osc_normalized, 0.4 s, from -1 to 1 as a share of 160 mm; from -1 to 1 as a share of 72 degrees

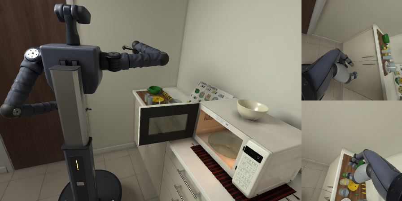R 498 -350 375, 0 0 -100, 100 0 0, 20, tips 15 30 124, 24 64 126, 6 64 125, -10 40 66, -22 40 59. L 238 9 62, -1 -98 -18, -84 -9 53, 10, tips 15 -30 124, 15 -64 125, 6 -44 74, -10 -40 66, -22 -39 59. Base. Camera -958 -353 701, 90 -11 -41, -9 -99 6

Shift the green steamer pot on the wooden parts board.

[-0.008, 0.000, 0.001, 0.000, 0.000, 0.000, 0.59, 0.000, 0.000, 0.000, 0.000, 0.000, 0.000, 0.000, 0.000, 0.000, 0.000, 0.000, 0.000, 0.000, 0.000, 0.000, -0.001, -0.005, 0.001, 0.000, 0.000, 0.000, 0.80, 0.000, 0.000, 0.000, 0.000, 0.000, 0.000, 0.000, 0.000, 0.000, 0.000, 0.000, 0.000, 0.000, 0.000, 0.000, 0.344, -0.008, -0.044]
